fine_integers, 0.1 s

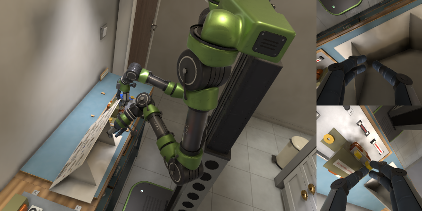R 423 -180 137, -9 25 -96, -82 54 21, 0, tips 0 -9 145, 12 9 147, -12 5 146. L 360 101 183, 34 0 -94, 45 88 16, 13, tips 0 16 145, 12 -14 147, -12 -14 146. Base. Camera 133 834 1021, 6 -78 -62, -95 -24 21
42321,-18035,13749,-14384,27196,4088,0,0,-865,14537,1152,936,14689,-1151,549,14576,35964,10111,18253,6844,27126,1170,1264,0,1553,14523,1151,-1424,14657,-1152,-1419,14649,0,0,0

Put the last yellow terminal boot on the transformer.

42424,-18041,13387,-14530,27191,4184,0,0,-518,14402,1151,278,14420,-1152,525,14565,35994,10112,18243,6844,27130,1157,1265,0,1492,14508,1152,-1413,14661,-1152,-1383,14661,1,0,-1
